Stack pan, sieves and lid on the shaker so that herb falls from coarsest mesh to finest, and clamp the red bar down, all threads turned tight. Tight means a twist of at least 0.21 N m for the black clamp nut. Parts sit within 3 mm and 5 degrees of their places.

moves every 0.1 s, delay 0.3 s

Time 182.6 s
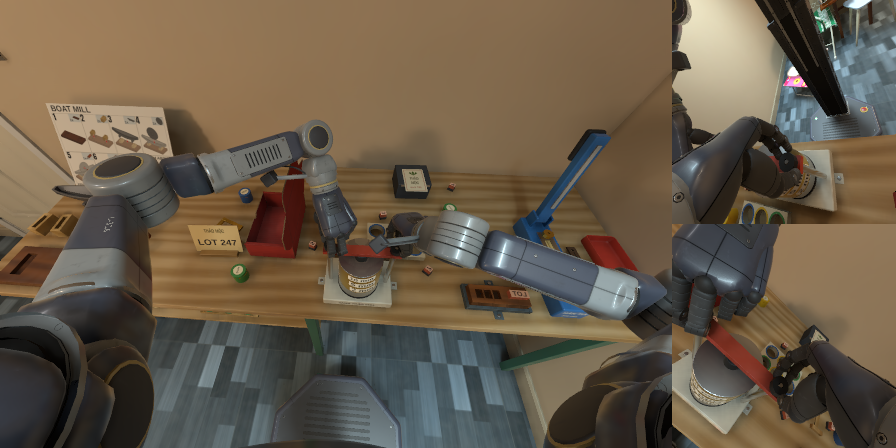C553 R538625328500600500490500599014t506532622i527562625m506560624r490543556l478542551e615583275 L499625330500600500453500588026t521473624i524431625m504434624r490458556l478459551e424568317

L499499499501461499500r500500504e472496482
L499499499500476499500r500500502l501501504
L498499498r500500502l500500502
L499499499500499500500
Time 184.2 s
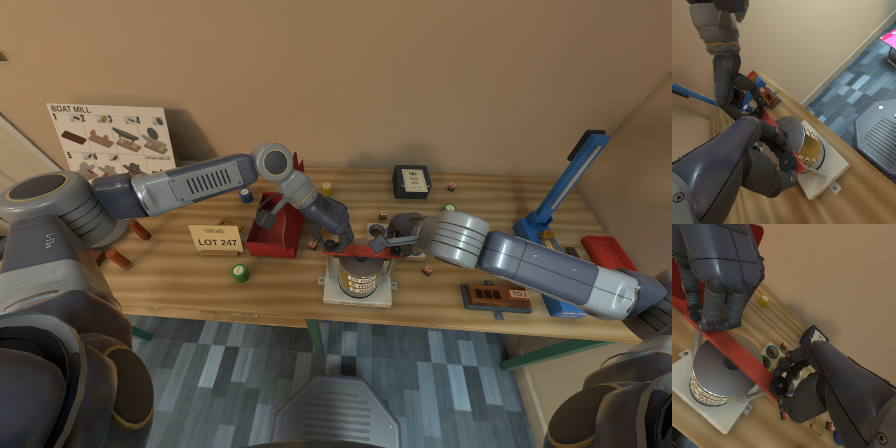C553 R538625328500600500490500599014t506532622i527562625m506560624r490543556l478542551e615583275 L499625331499600500404499527023t515472625i523435625m506435625r490459566l479461560e406568307

L499499498500513500500m499511496r500500497
L499499498500520500500t501475491i498513496l500500498e516500511
L499499498500526500500t500472489i498514495m500513495r500500497l500500498
L499499498500529500500t499470487i498516494m500513494l500500498
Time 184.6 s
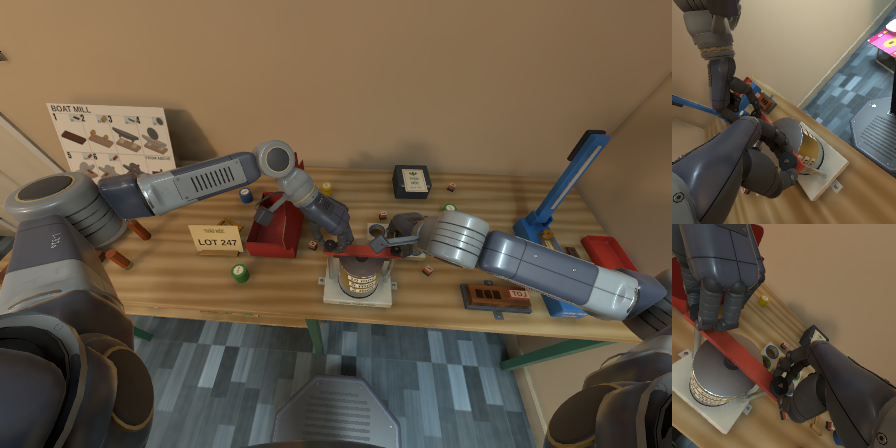C553 R538625328500600500490500599014t506532622i527562625m506560624r490543556l478542551e615583275 L499625331500600500407499536020t517470624i524436625m506436625r490459562l479460556e407569307

L499499498500530500500r500499497l500499498e528499515
L498499497500530500500t494471488m500511495l500499498
L498499497501530501500t491471488r500499498
L497499497501530501500t488472488i497518494m501509496l500499499e529495512
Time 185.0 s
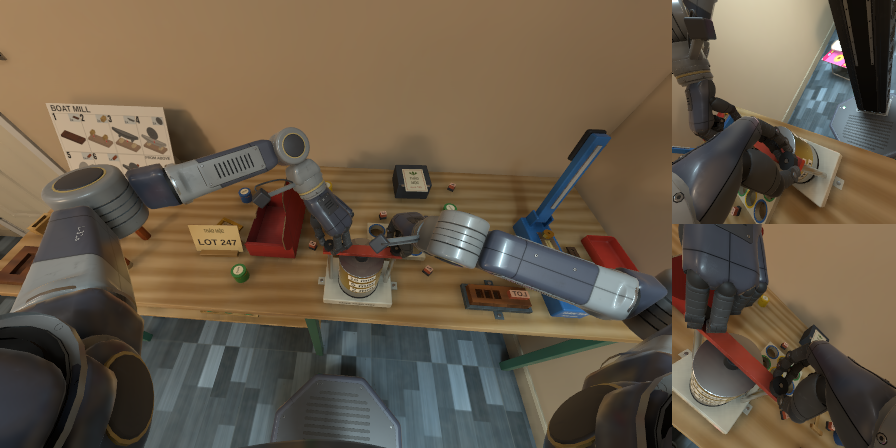C553 R538625328500600500490500599014t506532622i527562625m506560624r490543556l478542551e615583275 L499625331500600500427500569018t523469624i524435625m505438624r490460559l479460553e415569312

L498498499500528500500
L498498499500518500500t485473488i497515494m501510495r499499499l500499499
Lt483473488
hold
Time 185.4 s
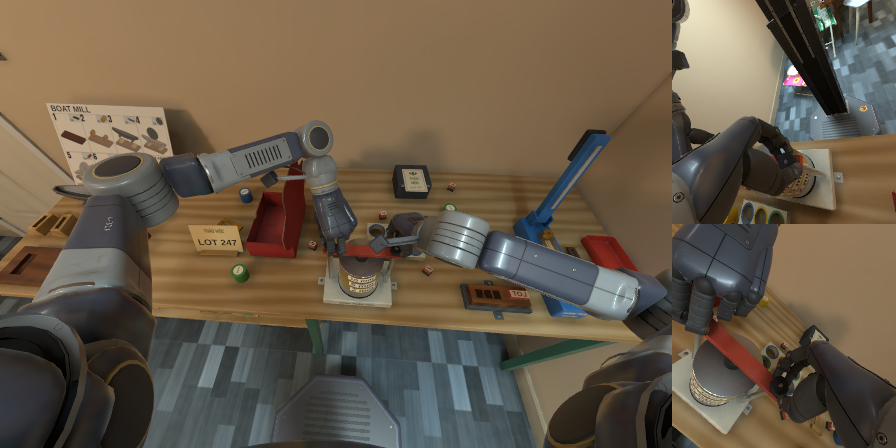C553 R538625328500600500490500599014t506532622i527562625m506560624r490543556l478542551e615583275 L499625331500600501463499593016t527468623i524436625m505439624r490458557l478459551e426568317

hold
Rt513515496i495489496m499495498 Lt495486496i499509498m501505498
Rt501500500i500499500m500499500 Lt501500500i500501500m500501500
Rt500498500i500501500m500501500 Lt501501500i500499500m500499500
Rt501497500i501503500m501502500 Lt500502500i500497500m500497500
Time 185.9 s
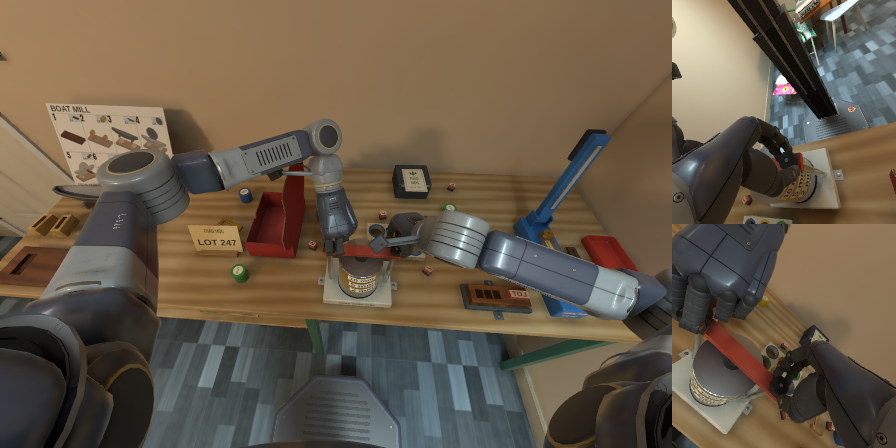C553 R538625327500600500490500599014t506532622i527562625m506561624r490543556l478542551e615583275 L499625331500600501472499596017t522469624i524434625m504439624r490458556l478458551e430567318

R497499497t502496500i500504499m500503499 Lt499502500i500496500m500495500
Rt504492501i500508500m500508500r500499502l500499501 Lt497508500i500492500m501491500r500501502l500501501
Rt507486501i498513500m500516500r500499504l500500503 L499500500500500500500t495513500i500490500m501486501r501503503l501503503
Rt507489501m501517500l500499503 L499500500t494510500i500493500m502489501r500501506l500501504
Rt505494501i497506500m501508500r500499506l501498506 Li500497500r500501504l501501503
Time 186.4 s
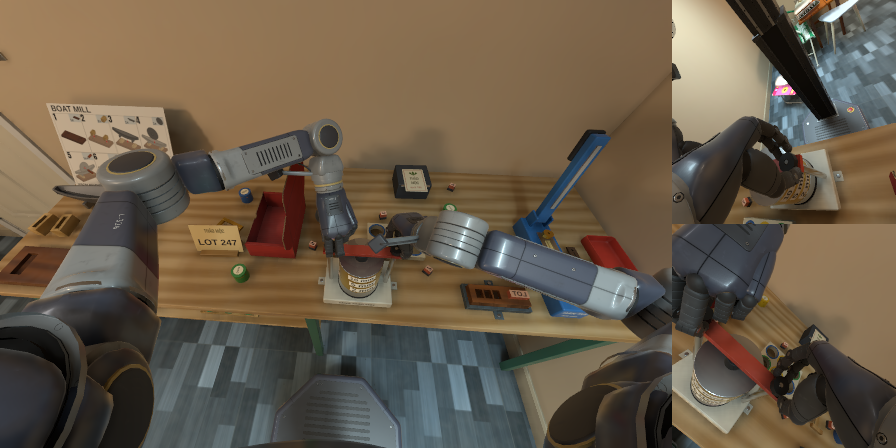C552 R538625327500600500491500600022t505529622i528565625m506565625r490543556l478542551e615583276 L499625331500600501473499596024t523472624i524431626m504435624r490458556l478458551e430567319

Rt503498501m500500501 Lm501499500r500500503l500499504
Ri498500500m500496501r500499504l500500503 Lt498501500r500500502l501501504
Rr500500502l501500502 Lr500500502l501501504
Rr500500502 Lr500500502
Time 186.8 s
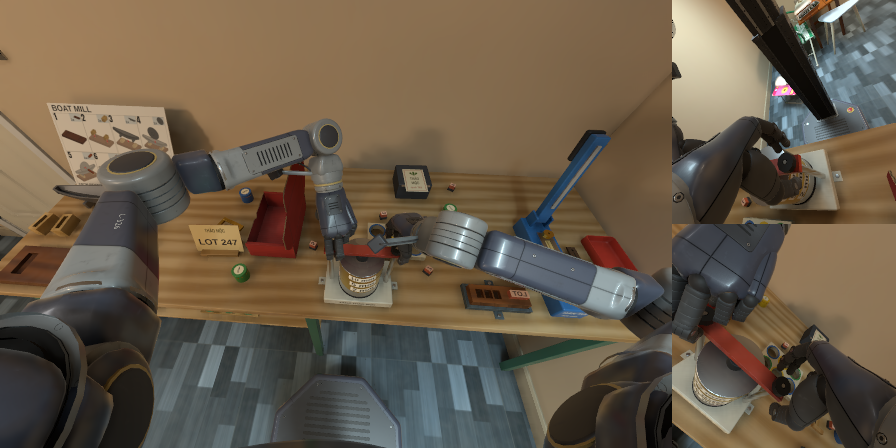C552 R538625327500600500491500600049t513516624i526578625m506581625r490541561l478540555e615583276 L499625331500600500473499596046t517483624i524422626m506422625r490460561l478460555e431567319

Lr500500502l500500501
L500499499r500500502
R499498499
R499494499 L500495499
R500488499 L499488499
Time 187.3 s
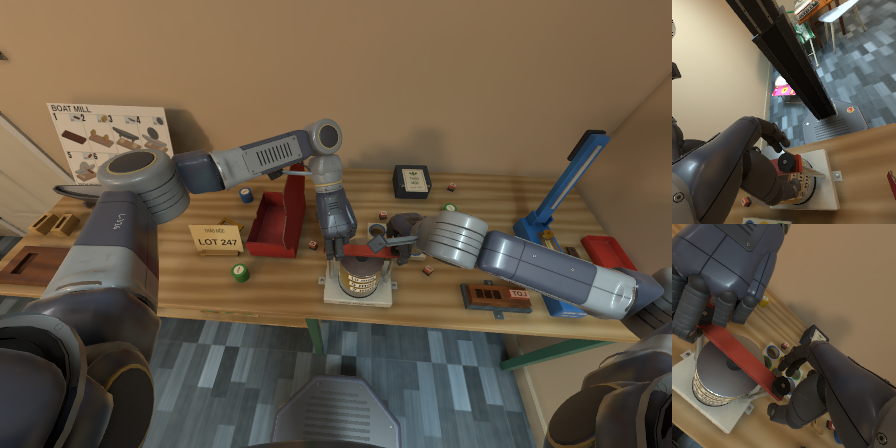C552 R538625327500600500491500600047t514515624i524578625m506578626r490541566l479539559e615583276 L499625331500600501473499596047t515484624i524422626m506422625r490460565l479461559e431567319

R501479499e502487506 L498478498e499487500
R502468498e502481507 L497468496e496482502
R513468497e509483495 L489468490e488484496
R530478496e519490472 L475479479e471491491
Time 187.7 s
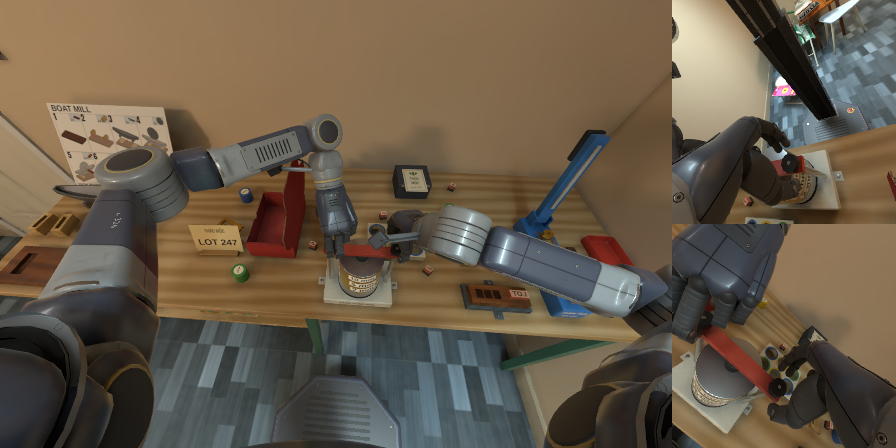C552 R538621327500600500491500600047t514515624i524578625m506577626r490541566l479539559e615582277 L499621331500600501473499596047t515484624i524422626m506422625r490460566l479461559e431566319

R541488496e523497457 L466489472
R542493495e520499453 L466493471
R535495496e515500460 L471496476
R525497498e508500473 L479497484
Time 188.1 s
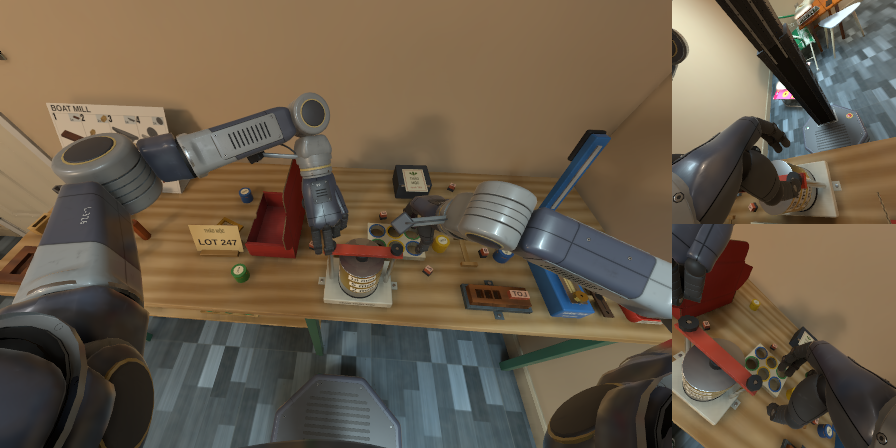C553 R547611326500600500491500600047t515515624i524578625m506577626r490541566l479539559e620576272 L491611325500600501473499596047t515484624i524422626m506422625r490460566l479461559e423560317

R515499499 L488499491
R506499500 L495500496
hold
hold
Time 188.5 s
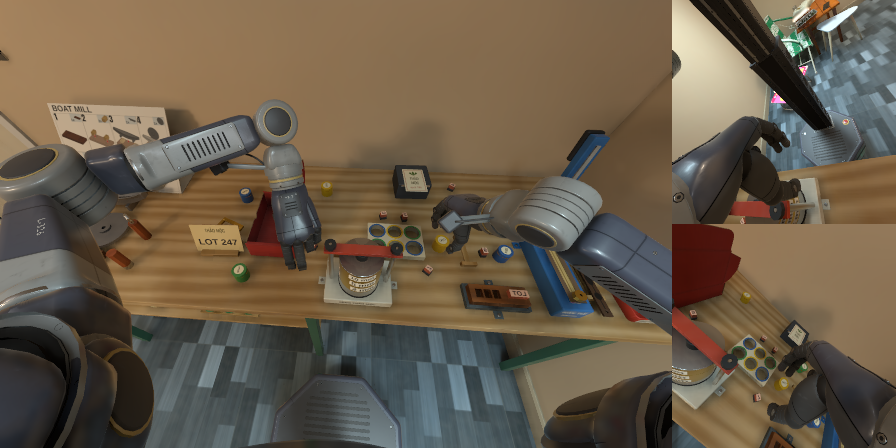C552 R561609326500600500491500600047t515515624i524578625m506577626r490541566l479539559e626576256 L481609317500600501473499596047t515484624i524422626m506422625r490460566l479461559e410560311

hold
hold
L500499499
R501500499 L501499500
R501500500
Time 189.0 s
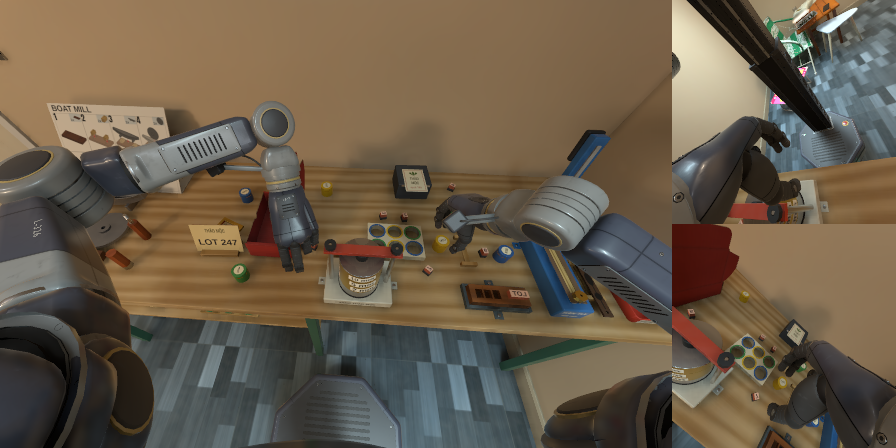C552 R561609326500600500491500600047t515515624i524578625m506577626r490541566l479539559e626575254 L480609316500600501473499596047t515484624i524422626m506422625r490460566l479461559e409560310

hold
hold
hold
hold
hold
